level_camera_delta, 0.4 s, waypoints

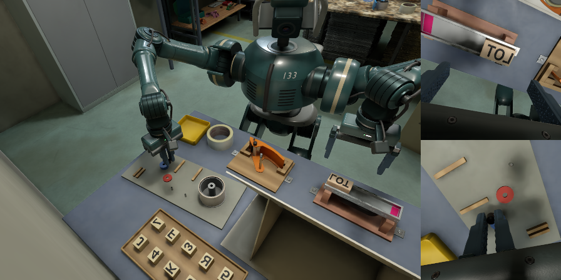R -176 591 526, -1 100 0, -72 -1 -70, 11. L 319 503 413, 0 100 0, -87 0 49, 110. Base. Camera 1513, -5 70 71, 100 7 0

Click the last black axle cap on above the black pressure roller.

R656487546500536499489 L500500500 B500500500
